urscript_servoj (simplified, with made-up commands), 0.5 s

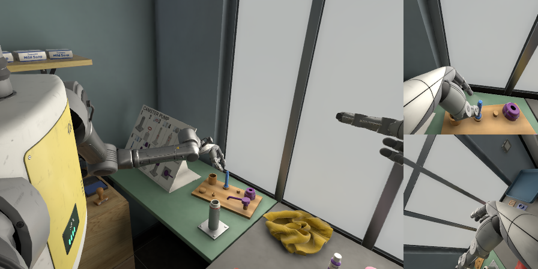R joints 46 32 4 106 -105 79 -88, 607 -79 1451, -3 100 -9, 91 -1 -41, 104, tips 9 -10 133, 25 112 135, 7 113 135, -11 113 131. L joints 1 41 1 93 21 -48 75, 614 578 980, 47 -33 -82, -57 -82 0, 16, tips 15 -28 135, 16 -73 136, 7 -46 80, -11 -43 71. Torso joints 920. Base. Camera 238 -372 1598, 25 88 -41, 97 -26 4
right: servoj([0.8002, 0.5561, 0.0636, 1.8528, -1.8367, 1.3778, -1.5299])
right: rq_move(0)
right: set_thumb([0.009, -0.010, 0.133])
right: set_index([0.025, 0.112, 0.135])
right: set_middle([0.007, 0.113, 0.135])
right: set_ring([-0.011, 0.113, 0.131])
left: servoj([0.0216, 0.7103, 0.0208, 1.6203, 0.3739, -0.8369, 1.3175])
left: rq_move(217)
left: set_thumb([0.015, -0.028, 0.135])
left: set_index([0.016, -0.073, 0.136])
left: set_middle([0.007, -0.046, 0.080])
left: set_ring([-0.011, -0.043, 0.071])
set_torso([0.920])
set_base([0.000, 0.000, 0.0000])

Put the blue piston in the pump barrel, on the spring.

left: servoj([0.0610, 0.6638, -0.0039, 1.5373, 0.3342, -0.7897, 1.3070])
left: rq_move(216)
left: set_middle([0.007, -0.047, 0.080])
set_base([0.000, 0.000, -0.0003])
